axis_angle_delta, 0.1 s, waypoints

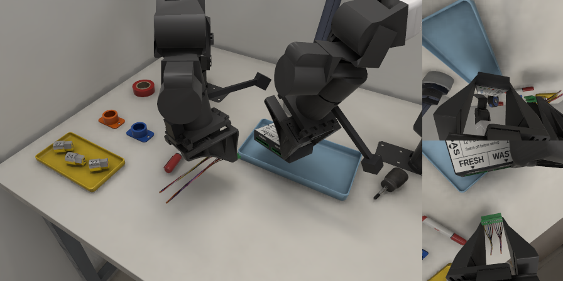R 333 -44 96, 1 25 -97, 43 88 23, 38. L 253 65 92, -17 -40 -90, 88 -47 4, 60. Camera 706 150 511, -63 -39 -68, -52 85 0

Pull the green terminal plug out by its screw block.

right position: -0.2 -0.5 0.2; rotation: -0.18 -0.47 0.86 1.3; gripper: 2.8
left position: 1.3 -0.6 -1.5; rotation: -0.37 0.21 0.90 8.7; gripper: 5.0
